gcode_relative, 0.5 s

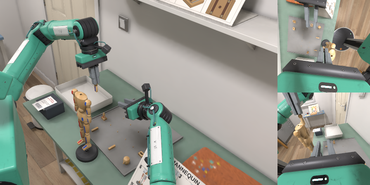R 546 132 1126, -31 89 -33, 94 33 0, 23. L 448 193 1218, 7 -20 -98, -95 -32 0, 4. Base. Camera 247 -639 1795, 34 73 -60, 92 -39 5

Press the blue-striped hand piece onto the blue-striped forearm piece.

T1 G91 G1 X0.1 Y-0.3 Z0.0
T2 G91 G1 X28.9 Y-16.0 Z-14.0 A0.0 B0.0 C0.0 S0.0
